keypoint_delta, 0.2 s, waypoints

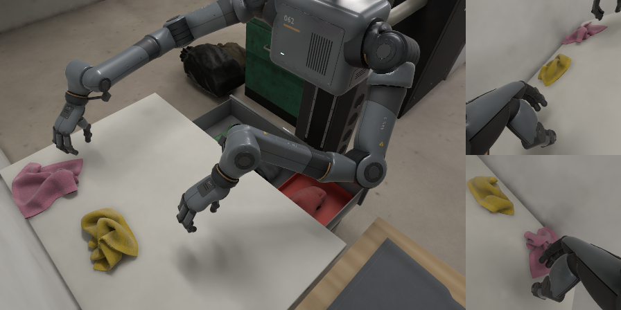R -483 760 734, 0 100 1, -54 0 -84, 41, tips 17 18 124, 26 75 125, 6 76 124, -15 76 121. L -82 728 461, -1 100 0, 89 1 45, 50, tips 17 -14 123, 27 -80 125, 6 -80 124, -16 -80 121. Base. Camera 953, 0 74 67, 100 0 0

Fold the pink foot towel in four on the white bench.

R491508489498501496502500504t500505500i500497500m500499500r500500500 L500500500504501501496501497t500500500i500500500m500500500r500500500 B500500500
